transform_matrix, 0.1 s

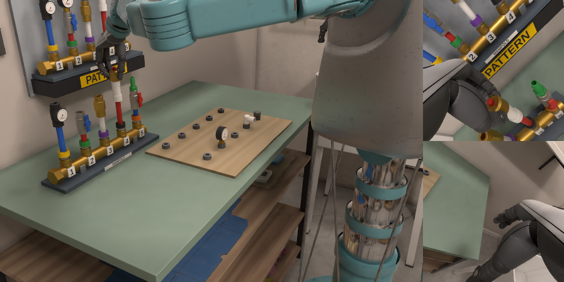R 378 -293 261, 0 0 -100, 100 0 0, 96, tips 15 -12 123, 21 106 124, 4 106 125. L 593 428 236, 1 -4 -100, -97 -26 0, 21, tips 13 -25 123, 19 -62 125, 3 -61 124. Base. Camera -410 901 529, 70 -57 -42, -64 -77 -1
right matrix: -0.001 1.000 0.001 0.378 1.000 0.001 0.000 -0.293 0.000 0.001 -1.000 0.261; gripper: 0.096; thumb: 0.015 -0.012 0.123; index: 0.021 0.106 0.124; middle: 0.004 0.106 0.125
left matrix: 0.256 -0.967 0.014 0.593 -0.966 -0.256 -0.044 0.428 0.046 -0.002 -0.999 0.236; gripper: 0.021; thumb: 0.013 -0.025 0.123; index: 0.019 -0.062 0.125; middle: 0.003 -0.061 0.124
base: 0.000 0.000 0.000

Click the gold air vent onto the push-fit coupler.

right matrix: 0.000 1.000 0.000 0.378 1.000 0.000 0.000 -0.293 0.000 0.000 -1.000 0.261
left matrix: 0.257 -0.967 -0.006 0.591 -0.966 -0.256 -0.043 0.428 0.040 0.016 -0.999 0.234; gripper: 0.007; thumb: 0.015 -0.037 0.121; index: 0.020 -0.054 0.123; middle: 0.004 -0.057 0.123
